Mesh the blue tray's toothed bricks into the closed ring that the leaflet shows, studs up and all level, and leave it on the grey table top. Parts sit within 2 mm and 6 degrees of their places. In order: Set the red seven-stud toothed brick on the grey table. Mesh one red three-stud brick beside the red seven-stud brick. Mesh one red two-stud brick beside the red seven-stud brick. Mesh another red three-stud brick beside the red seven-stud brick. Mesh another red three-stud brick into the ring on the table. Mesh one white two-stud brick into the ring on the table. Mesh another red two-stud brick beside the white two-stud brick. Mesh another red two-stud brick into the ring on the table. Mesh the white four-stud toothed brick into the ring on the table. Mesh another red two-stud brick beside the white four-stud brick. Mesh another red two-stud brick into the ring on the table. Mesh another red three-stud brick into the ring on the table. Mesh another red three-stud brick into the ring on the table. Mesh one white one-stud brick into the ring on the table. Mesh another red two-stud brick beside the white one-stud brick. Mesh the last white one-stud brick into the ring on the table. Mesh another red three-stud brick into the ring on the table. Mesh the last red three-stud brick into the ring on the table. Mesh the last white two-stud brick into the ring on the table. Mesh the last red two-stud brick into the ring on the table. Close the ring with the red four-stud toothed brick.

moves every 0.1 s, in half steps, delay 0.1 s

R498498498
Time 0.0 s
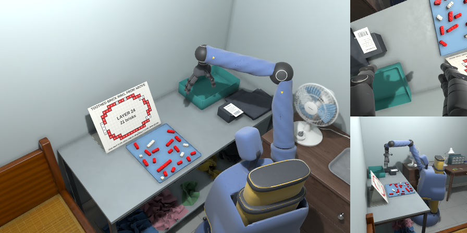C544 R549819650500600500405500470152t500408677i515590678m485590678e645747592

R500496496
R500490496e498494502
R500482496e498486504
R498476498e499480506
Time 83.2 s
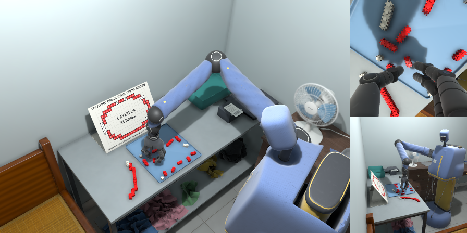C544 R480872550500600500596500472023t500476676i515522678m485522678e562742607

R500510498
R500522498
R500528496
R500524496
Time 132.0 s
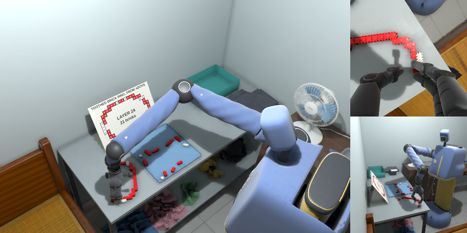C544 R438873494502600499502499400023t500477676i515522678m485522678e521748557

R616496565494430497500e567460593
R618498565494430497500e568458581
R616496563495430494500e567460573
R616494563495430494500e568460567
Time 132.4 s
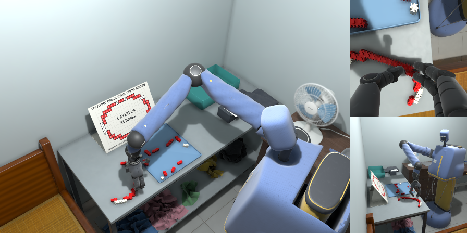C544 R462872508503600496550495413023t500477676i515522678m485522678e535738577

R616494561495430494500e567458557
R616494563497430492500
R616494563497428492500
R614494561497430492500e563460539
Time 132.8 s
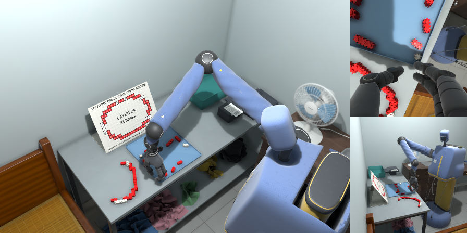C544 R489872524509600496588491454023t500477676i515522678m485522678e553727592

R603494555499438494500
R588494546499448494500
R566496535501460494500
R547498525501470494500
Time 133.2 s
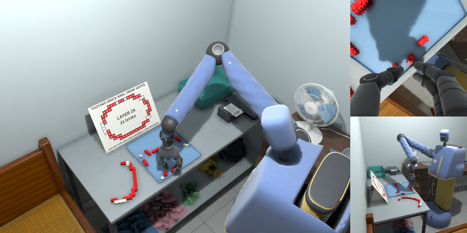C544 R508871534512599499599488491023t500477676i515522678m485522678e562721597

R523496511502484496500
hold
hold
R500498498500500500500
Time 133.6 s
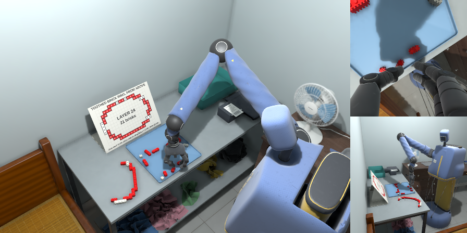C544 R514871538515599501599485505023t500477676i515522678m485522678e565719598

hold
R502500498
R500510498e492506497
R500520498
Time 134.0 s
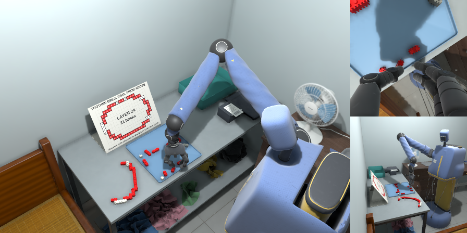C544 R514871538514599501599485505023t500477676i515522678m485522678e565719599

R498520498
R498514498
R494504499
R490502497
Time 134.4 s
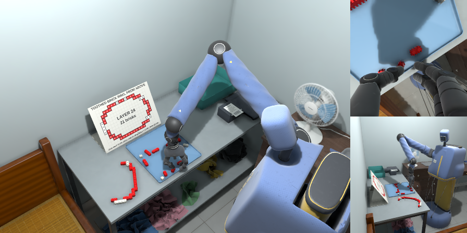C544 R514875538515599501599485505022t500478676i515522678m485522678e563721598

R479502496t500498501
R473500495t500496501
R477500497t500495502
R483500496
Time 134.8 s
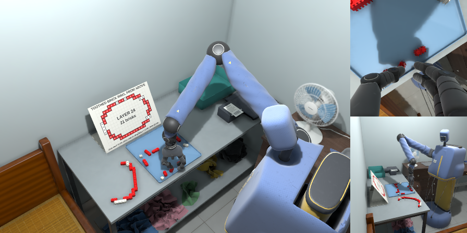C544 R510875538514599501599486505020t500480675i515522678m485522678e561722597

Rt500494502
Rt500494502
hold
Rt500494502
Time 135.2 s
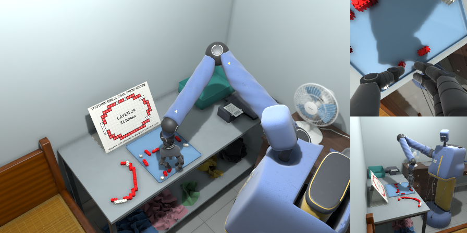C544 R508875538514599501599486505021t500478676i515522678m485522678e560722596

Rt500494502
Rt500493503
R500498498
R498494498
R491490507501500508500t500494502
R486486516500500516500
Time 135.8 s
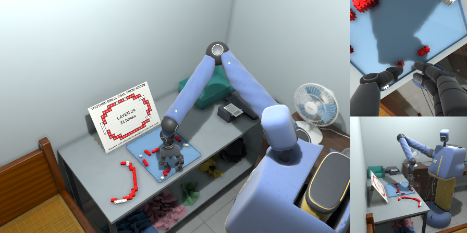C544 R508874538514599501599486505026t500474678i515522678m485522678e560722596

R484486520500500520500t500501499
R486490518500500518500t500504498
R491494509t500505498
R494496501500500504500
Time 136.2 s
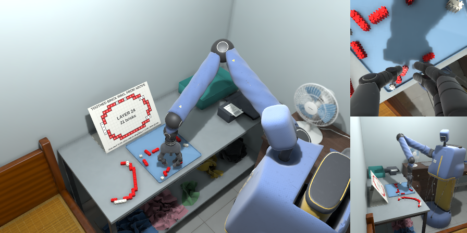C544 R504872542501600500600499505025t500475677i515522678m485522678e568721602

R498498496
hold
hold
hold
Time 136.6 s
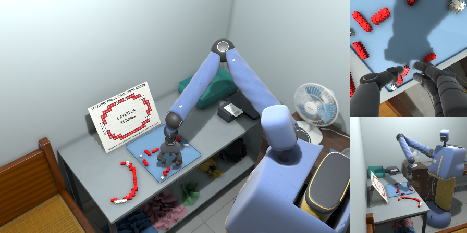C544 R504872542501600501600499505023t500476677i515522678m485522678e568721602

R496510498e494508501
R492520499500502500500e486516498
R492526499
R498526498
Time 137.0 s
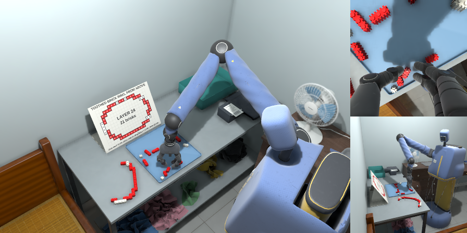C544 R503875542501600501600499504023t500476677i515522678m485522678e566722602

R502522498
R502512498
R500504498
hold
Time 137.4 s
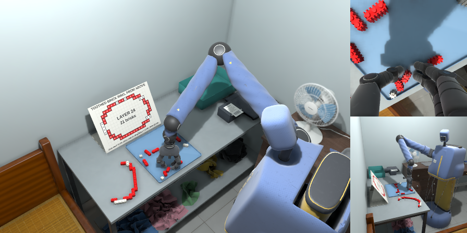C544 R503879543501600500600499504023t500476677i515522678m485522678e564726602

hold
Rt500504500i500495500m500496500
Rt500505500i500494500m500495500
Rt500505500i500494500
Rt500505500i500494500m500495500
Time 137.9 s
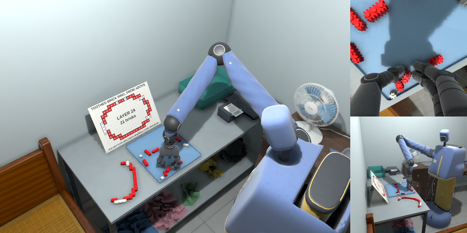C544 R503879543501600500600499504016t500480677i515518678m485519678e564726602

Rt500505500i500494500m500495500
Rt500499500i500494500m500500499
Rt500499500i500494500
Rt500502499i500499499m500497499
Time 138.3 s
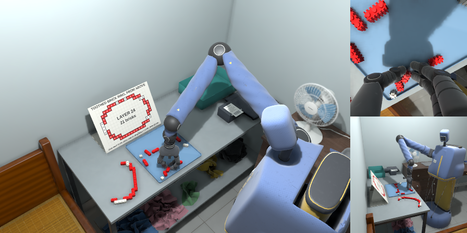C544 R503879543501600500600499504010t500482677i515511679m485518678e564726602

Rt500505499i500499499m500496500
hold
Rm500496499
hold
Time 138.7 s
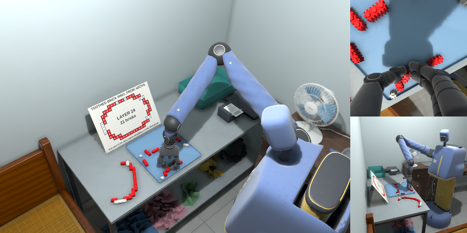C544 R503879543501600500600499504008t500483677i515510678m485518679e564726602

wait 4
R502496496
R502492496
R500486498
R500478498
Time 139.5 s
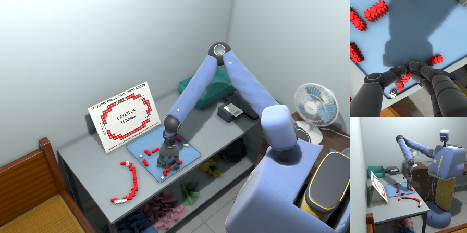C544 R503879542501600500600499504008t500483677i515510678m485518679e565726602

R502470498
R502470498
R500474498
R500484498
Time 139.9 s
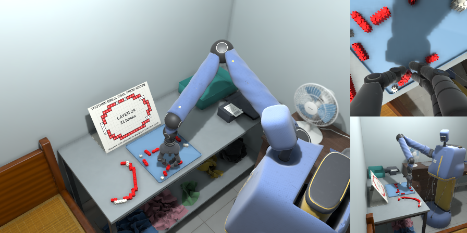C544 R503873542501600500600499504008t500483677i515510678m485518679e567722602

hold
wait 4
R500496496
hold
R500498496
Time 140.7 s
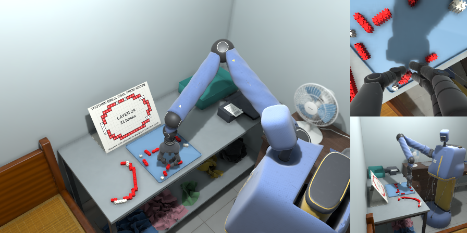C544 R503872542501600500600499504008t500483677i515510678m485518679e567721602

hold
hold
R482498486500496500500e482500486
R461498474500492500500e465502472
R437498459502488500500e445506458
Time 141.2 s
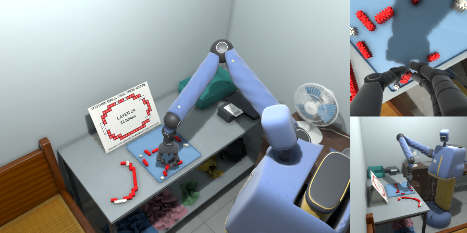C544 R499872540501600500600499507008t500483677i515510678m485518679e564721599

R420500449502484500500e434512449
R407500440500482500500e424512436
R400500437500480500500e423514428
R396496434500480500500e423516422
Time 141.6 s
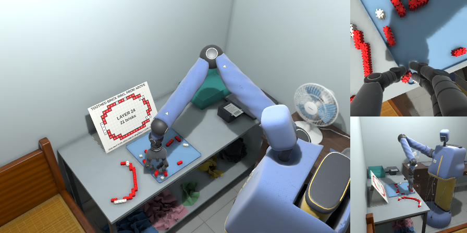C544 R483873530502600501598498518008t500483677i515510678m485518679e553722589

R396496434500480502500e426518420
R396496434500478502500
R396498435502478502500
R396498434502480502500
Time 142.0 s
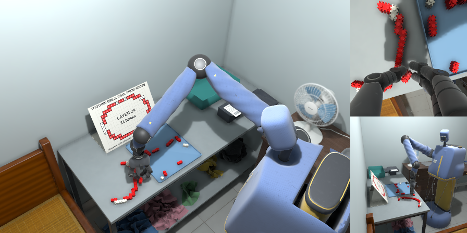C544 R461872516502600501594498533008t500483677i515510678m485518679e537725571

R396498434500480502500
R396498435500480502500e440546416
R398498437502478502500e441566424
R409502442502480502500e448572432
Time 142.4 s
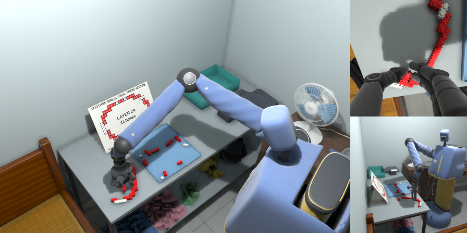C544 R436872501502600502587497548008t500483677i515510678m485518679e521735548

R422506451500484502500e454568435
R441506462500490502500e466558450
R461506472500492502500e475544461
R480502486
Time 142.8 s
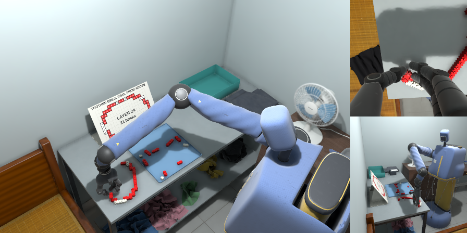C544 R424874493502600502583497556008t500483677i515510678m485518679e515744539

hold
hold
R502498500
hold
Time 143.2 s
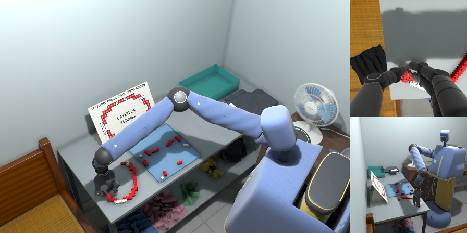C544 R422874492502600502582497557008t500483677i515510678m485518679e514746536

hold
R502498502
hold
hold
hold
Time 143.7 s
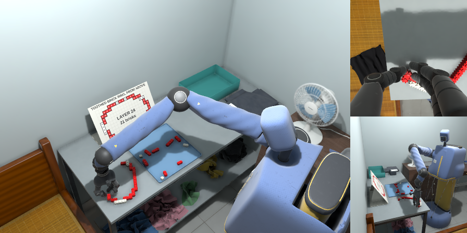C544 R422874492501600502582498557008t500483677i515510678m485518679e514746536

R504502500498502500500
R504506500496502502500
R502508502496502502500
R502508502
R502508500
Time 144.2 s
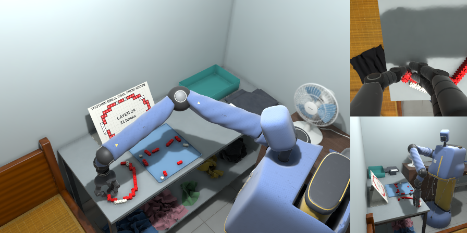C544 R422876492501600500583500556008t500483677i515510678m485518679e514748539

R502508498
R502504498
hold
hold
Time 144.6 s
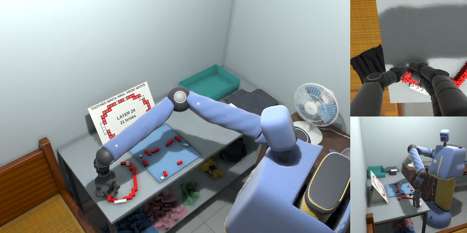C544 R422878492501600500583500556008t500483677i515510678m485518679e514749539

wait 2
R502502500
R502508500
R502510500
R502506498
